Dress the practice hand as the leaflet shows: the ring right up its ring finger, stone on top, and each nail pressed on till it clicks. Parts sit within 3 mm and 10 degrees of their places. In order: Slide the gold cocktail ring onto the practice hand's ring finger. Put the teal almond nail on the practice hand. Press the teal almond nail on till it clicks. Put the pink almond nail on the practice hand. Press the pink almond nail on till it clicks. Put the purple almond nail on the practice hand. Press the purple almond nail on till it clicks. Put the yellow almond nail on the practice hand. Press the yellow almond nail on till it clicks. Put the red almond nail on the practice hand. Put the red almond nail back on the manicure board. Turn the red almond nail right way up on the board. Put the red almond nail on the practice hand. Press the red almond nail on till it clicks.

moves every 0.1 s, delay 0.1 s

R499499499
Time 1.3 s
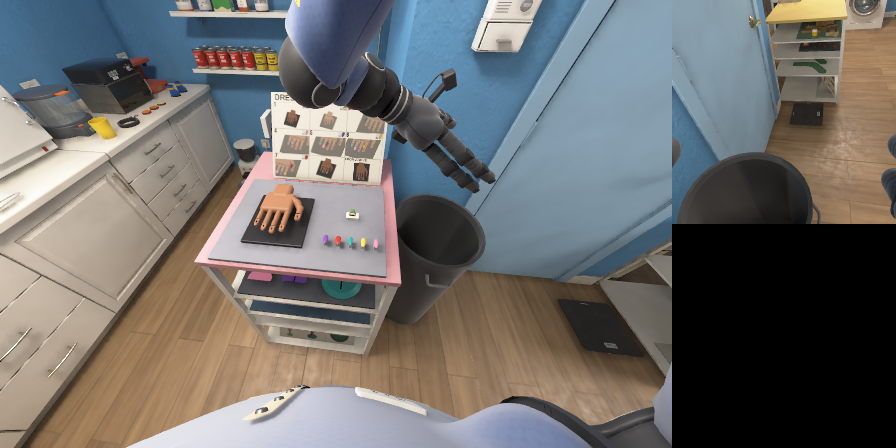C549 R569562357586550512503517402152t500408677i515590678m485590678e544433302

R499501499
R499506499e500509502
R499514499e500517501
R499520499e500523502
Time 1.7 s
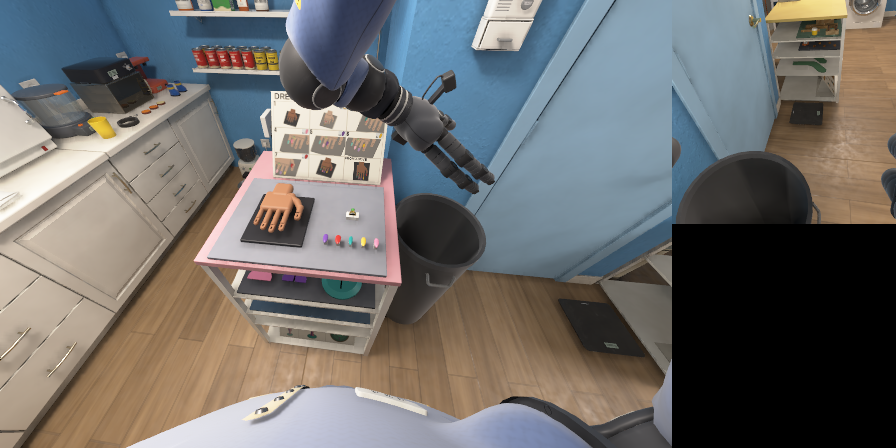C549 R569563357586550512503517402152t500408677i515590678m485590678e544434303

R499524499e500525506
R498524499e499525506
R498521499e500523503
R499519498e500522502
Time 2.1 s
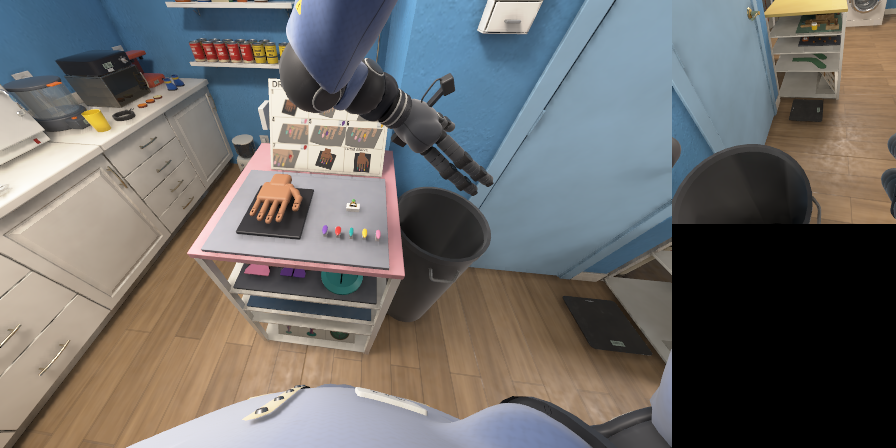C549 R569564358586550512503517402152t500408677i515590678m485590678e544434304

R499518498e501521501
R499519499e500522502
R499519499e500522502
R499518499e501521502
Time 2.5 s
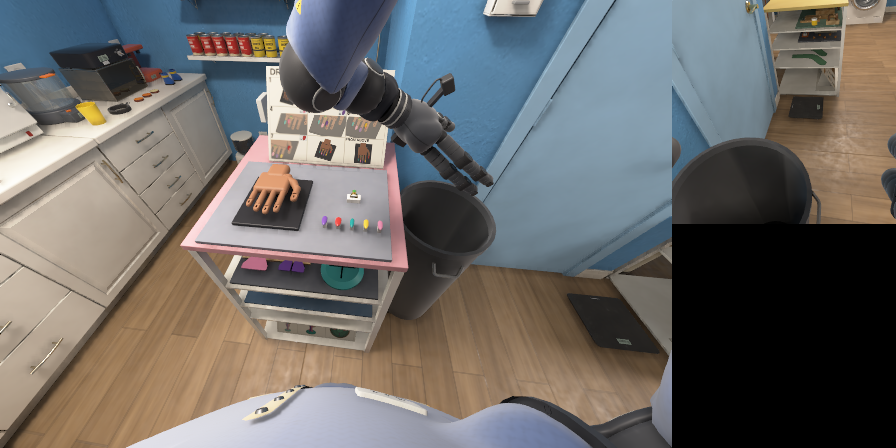C549 R569564357586550512503517402152t500408677i515590678m485590678e544433304

R499514499e501519498
R499507499e501513496
hold
hold
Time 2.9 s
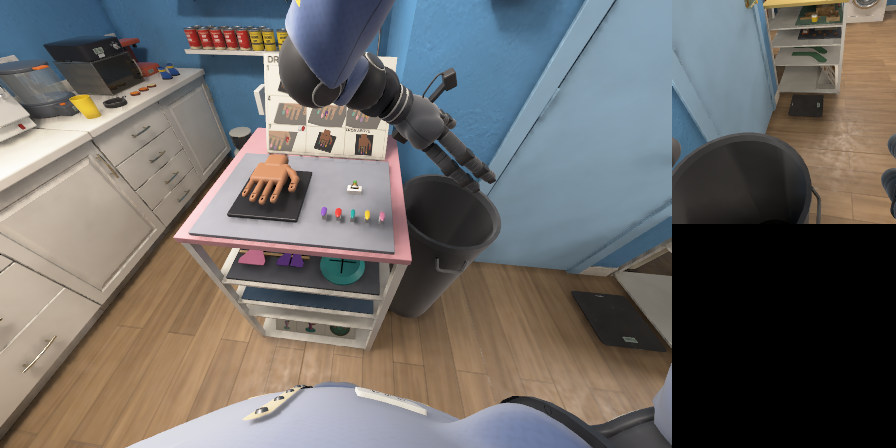C549 R569562357586550512503517402152t500408677i515590678m485590678e544433302

hold
hold
R498499499t500501500i500499500m500499500
R492496500499497500500t500509500i500491500m500491500e486496490
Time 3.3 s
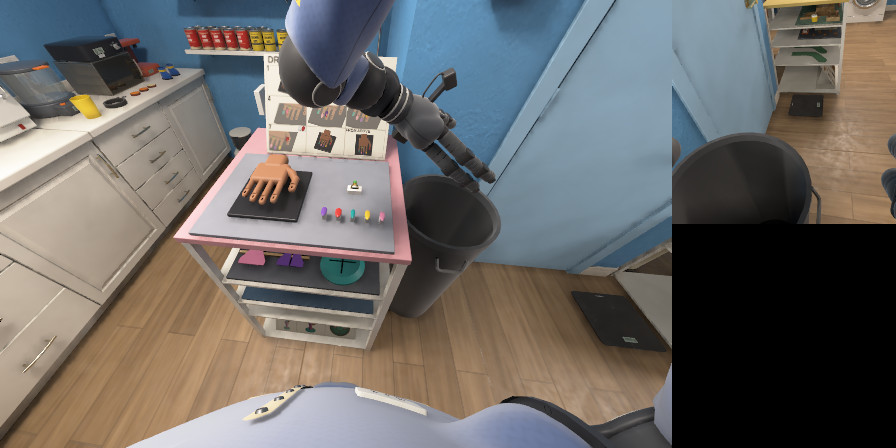C549 R569562357586550512503517402152t500408677i515590678m485590678e544433302

R486492502497493499500t500512500i500488500m500488500e474492478
R477487503494489499500t500511499i500489499m500489499e478491476
R472484505492486500500t500508499i500490499m500490499e489491478
R472485506492484500500t500507500i500489500m500489500
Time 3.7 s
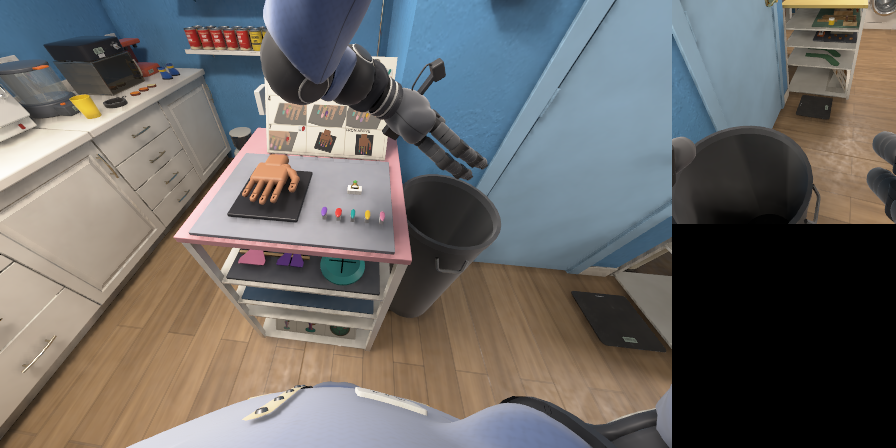C549 R564559359585550517513512402136t500420677i515578678m485578678e536430294

R472487506492483500500t500506500i500488500m500488500
R472489506492484499500t500506500i500488500m500488500
R472490505492484499500t500507500i500488500m500488500
R473492505493484499500t500508500i500488500m500488500e502494487
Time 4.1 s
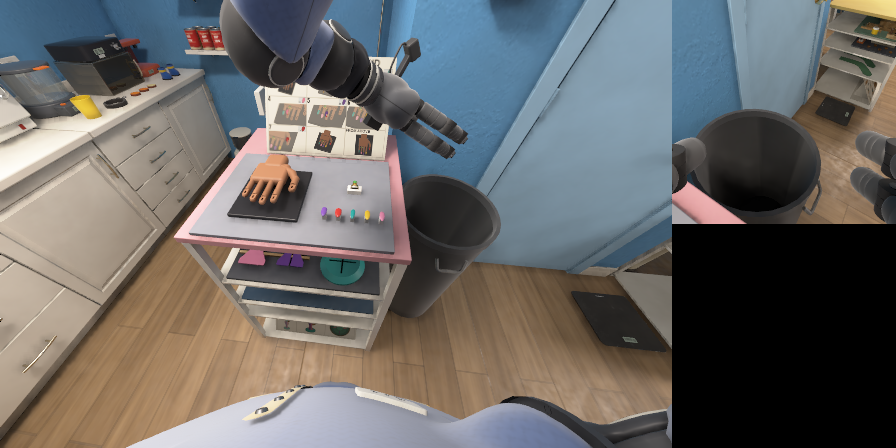C549 R550554363579553532539498408111t500429677i515563678m485563678e535427286

R475494505493484500500t500508500i500488500m500488500
R476496505492484500500t500509500i500488500m500488500e515497500
R477498505492484500500t500509500i500488500m500488500e518498503
R478501505492484500500t500510500i500488500m500488500
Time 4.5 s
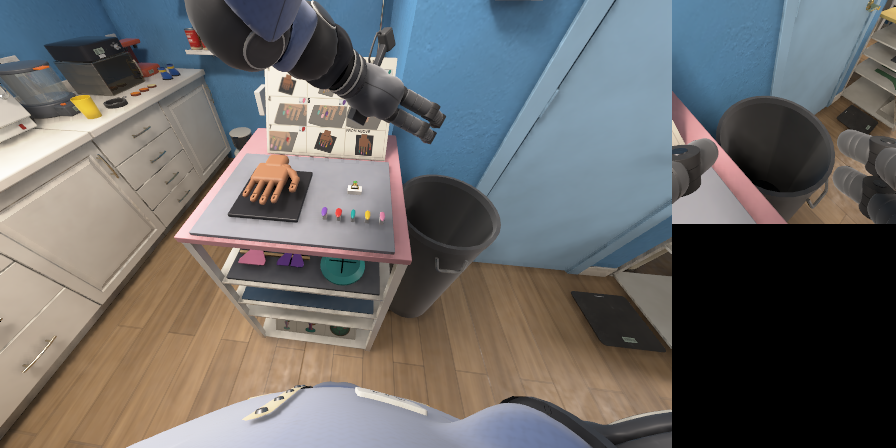C548 R540552366570557544560487421087t500439677i515549678m485549678e538425282

R477502504492484499500t500510500i500488500m500488500
R478503503492484499500t500510500i500495500m500495500
R479505503492484500500t500512500i500495500m500495500
R482508504492484500500t500512500i500496500m500496500
